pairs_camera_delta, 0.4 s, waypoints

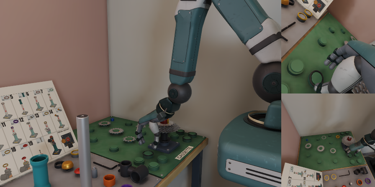R 27 182 841, -1 98 22, -75 -15 64, 46, tips 15 16 124, 21 77 126, 4 78 125. Base. Camera 405, -1 -98 -20

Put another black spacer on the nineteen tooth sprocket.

position x=-1 y=+34 z=+8 grip=-1 thumb thumb_x=+0 thumb_y=+0 thumb_z=+0 index index_x=+0 index_y=+0 index_z=+0 middle middle_x=+0 middle_y=+0 middle_z=+0 | base forward=+0 left=+0 turn_left=+0.0
